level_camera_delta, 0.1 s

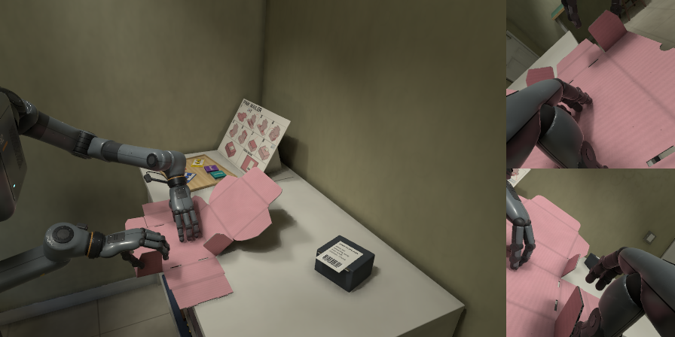R -249 607 737, 51 83 22, 81 -55 20, 60, tips 16 9 124, 27 85 124, 6 85 125, -16 85 121. L -218 665 953, 3 100 -2, -43 3 90, 96, tips 17 11 121, 29 -106 124, 6 -107 124, -18 -107 121. Base. Camera 681, 1 42 91, 100 -3 0

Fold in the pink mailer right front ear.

R491506524500491501499t501501500i500500500m500500500r500500500 L498515503503500504490t500497500i500499500m500504502r500500500 B500500500
